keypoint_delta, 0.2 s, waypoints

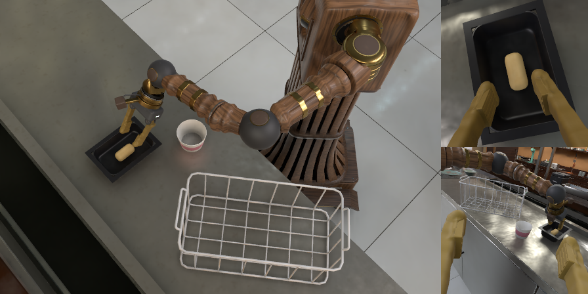R 74 1002 1084, -5 7 -100, -100 8 5, 100. L -191 1211 646, -42 82 -39, -69 0 73, 39. Camera 1291, 4 89 45, 100 -4 0

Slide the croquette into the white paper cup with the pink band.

R500500500500500500500500500 L490533492500500499501500499
